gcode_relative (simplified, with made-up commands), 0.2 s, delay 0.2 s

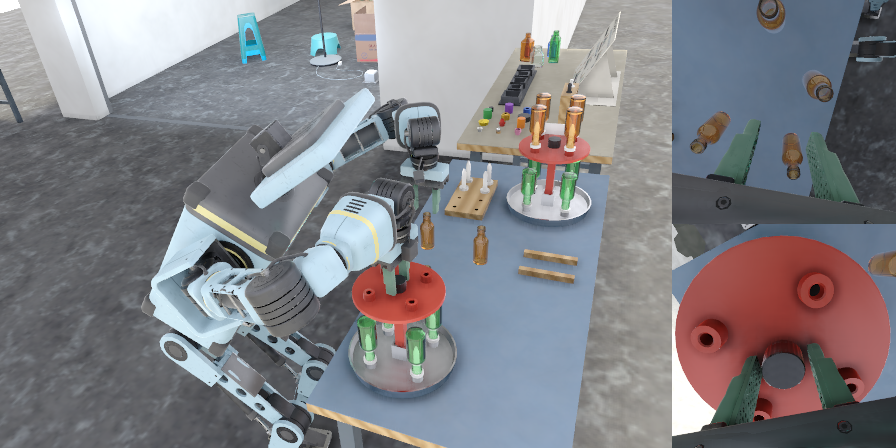R 455 -124 228, 1 0 -100, 31 95 1, 44. L 454 198 220, 0 0 -100, -98 19 0, 44. Base. Camera 701 -1032 995, -32 78 -54, 94 31 -11

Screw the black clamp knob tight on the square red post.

T1 G91 G1 X-0.2 Y0.0 Z-0.7 A0.1 B-0.1 C23.7 S44.0
